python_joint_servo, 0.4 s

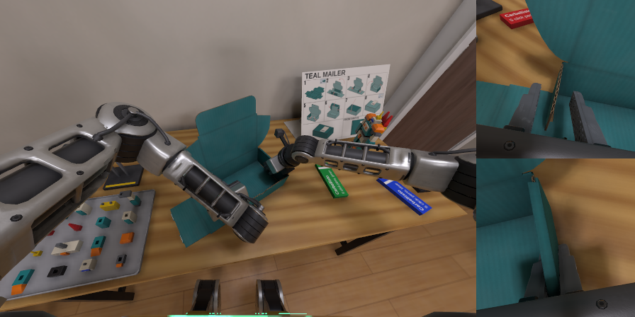R joints 65 42 -91 98 52 -48 33, 507 -118 785, 42 29 -86, 57 -82 0, 9. L joints 80 -1 -127 108 41 -115 154, 389 79 829, 72 49 -49, 56 -83 0, 36. Torso joints 392. Base. Head 0 48. Camera 118 0 1263, 67 0 -74, 0 -100 0
right.servo_j([1.130, 0.729, -1.591, 1.710, 0.904, -0.841, 0.571])
right.gripper.move(0.009)
left.servo_j([1.403, -0.021, -2.211, 1.885, 0.713, -2.007, 2.692])
left.gripper.move(0.036)
torso.move(0.392)
base.move(0.000, 0.000, 0.000)
head.move(0.002, 0.838)

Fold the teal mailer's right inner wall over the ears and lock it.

right.servo_j([1.098, 0.702, -1.605, 1.654, 0.888, -0.804, 0.564])
right.gripper.move(0.010)
left.servo_j([1.551, 0.046, -2.148, 2.052, 0.855, -1.969, 2.703])
